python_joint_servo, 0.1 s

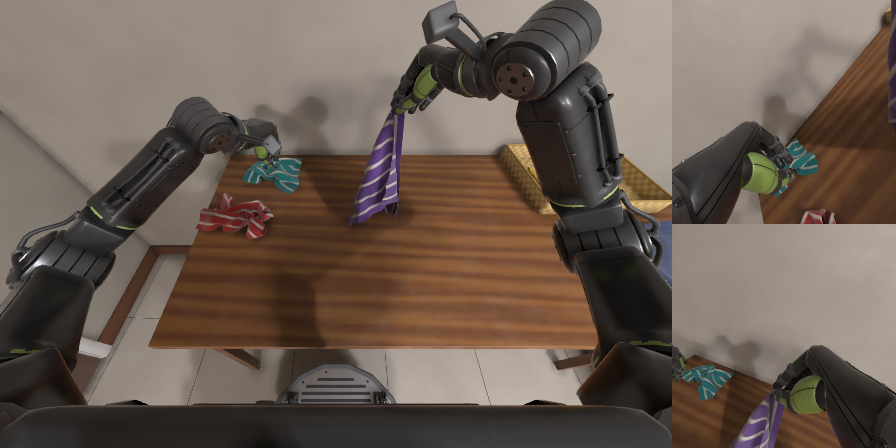R joints 66 34 -33 116 45 -89 58, 538 -116 1141, 33 38 -86, 94 -3 34, 0, tips 16 41 125, 23 51 126, 3 48 126, -13 47 121, -27 49 109. L joints 59 38 -47 105 41 -75 30, 586 157 984, 24 0 -97, -92 31 -23, 4, tips 14 -37 125, 21 -57 125, 4 -57 125, -13 -58 122, -28 -59 110. Torso joints 391. Base. Head 0 52. Camera 99 0 1353, 61 0 -79, 0 -100 0
right.servo_j([1.155, 0.588, -0.572, 2.033, 0.779, -1.560, 1.011])
right.gripper.move(0.000)
right.move_thumb(0.016, 0.041, 0.125)
right.move_index(0.023, 0.051, 0.126)
right.move_middle(0.003, 0.048, 0.126)
right.move_ring(-0.013, 0.047, 0.121)
right.move_little(-0.027, 0.049, 0.109)
left.servo_j([1.031, 0.667, -0.820, 1.827, 0.708, -1.308, 0.518])
left.gripper.move(0.004)
left.move_thumb(0.014, -0.037, 0.125)
left.move_index(0.021, -0.057, 0.125)
left.move_middle(0.004, -0.057, 0.125)
left.move_ring(-0.013, -0.058, 0.122)
left.move_little(-0.028, -0.059, 0.110)
torso.move(0.391)
base.move(0.000, 0.000, 0.000)
head.move(0.000, 0.906)

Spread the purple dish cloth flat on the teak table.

right.move_thumb(0.017, 0.061, 0.117)
right.move_index(0.020, 0.040, 0.121)
right.move_middle(0.004, 0.042, 0.123)
left.move_thumb(0.015, -0.037, 0.125)
left.move_middle(0.004, -0.057, 0.126)
head.move(0.002, 0.905)
